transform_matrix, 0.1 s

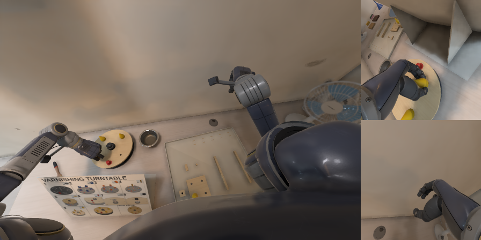R 433 -365 422, 35 -24 -91, 74 -52 42, 36, tips 15 21 124, 23 72 125, 7 72 125, -10 40 66, -22 39 59. L 429 374 105, 13 18 -98, 59 78 22, 22, tips 15 -26 124, 24 -62 126, 6 -63 125, -10 -42 56, -22 -42 51. Base. Head -17 57. Camera 100 -20 786, 52 -16 -84, -30 -95 0
right matrix: 0.571 0.745 0.346 0.433 0.821 -0.516 -0.244 -0.365 -0.003 0.423 -0.906 0.422; gripper: 0.036; thumb: 0.015 0.021 0.124; index: 0.023 0.072 0.125; middle: 0.007 0.072 0.125; ring: -0.010 0.040 0.066; little: -0.022 0.039 0.059
left matrix: -0.799 0.587 0.131 0.429 0.602 0.779 0.177 0.374 0.002 0.220 -0.975 0.105; gripper: 0.022; thumb: 0.015 -0.026 0.124; index: 0.024 -0.062 0.126; middle: 0.006 -0.063 0.125; ring: -0.010 -0.042 0.056; little: -0.022 -0.042 0.051
base: 0.000 0.000 0.000
head: -0.305 0.996

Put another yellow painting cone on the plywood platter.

right matrix: 0.571 0.745 0.346 0.433 0.821 -0.517 -0.243 -0.365 -0.002 0.423 -0.906 0.422; ring: -0.010 0.040 0.065; little: -0.021 0.039 0.059
left matrix: -0.797 0.588 0.136 0.429 0.603 0.777 0.178 0.374 -0.001 0.224 -0.975 0.096; gripper: 0.007; thumb: 0.017 -0.049 0.117; index: 0.022 -0.050 0.121; middle: 0.006 -0.052 0.121; little: -0.021 -0.042 0.051
